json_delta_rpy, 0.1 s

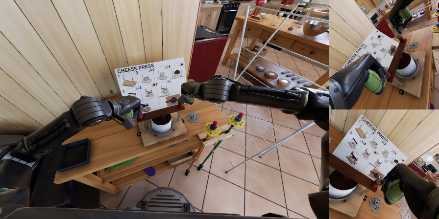R 505 -76 209, 21 7 -97, 90 37 22, 0, tips 21 44 80, 16 56 127, 6 43 75, -10 40 66, -22 39 59. L 413 130 200, 19 -10 -98, -89 40 -22, 0, tips 21 -44 80, 18 -44 122, 6 -44 75, -10 -40 66, -22 -39 60. Base. Head 2 49. Camera 98 5 604, 66 2 -75, 3 -100 0

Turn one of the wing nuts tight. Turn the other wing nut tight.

{"right": {"position": {"x": -0.5, "y": 1.7, "z": 0.0}}, "left": {"index": {"index_x": -1.1, "index_y": -3.3, "index_z": 0.1}}}
